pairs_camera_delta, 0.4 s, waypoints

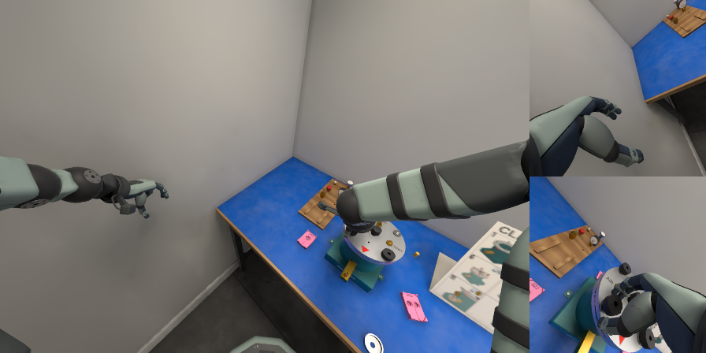R 272 167 550, 1 75 66, 79 -41 46, 40, tips 13 13 104, 20 66 106, 5 66 106, -8 34 56. L -329 85 532, -1 74 68, -26 65 -71, 64, tips 12 -1 105, 20 -78 105, 5 -78 106, -9 -34 55. Base. Camera 1501, 0 -74 -67

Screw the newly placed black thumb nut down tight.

R: position x=+1 y=+0 z=+0 rotation rx=+0.3 ry=-30.4 rz=-27.6 grip=+1 thumb thumb_x=+0 thumb_y=+0 thumb_z=+0 index index_x=+0 index_y=+0 index_z=+0 middle middle_x=+0 middle_y=+0 middle_z=+0 ring ring_x=+0 ring_y=+0 ring_z=-1 | L: position x=+1 y=-1 z=+1 rotation rx=+0.0 ry=-0.1 rz=+0.1 grip=+1 thumb thumb_x=+0 thumb_y=+0 thumb_z=+0 index index_x=+0 index_y=+0 index_z=+0 middle middle_x=+0 middle_y=-1 middle_z=+0 ring ring_x=+0 ring_y=+0 ring_z=-1 | base forward=+0 left=+0 turn_left=+0.0
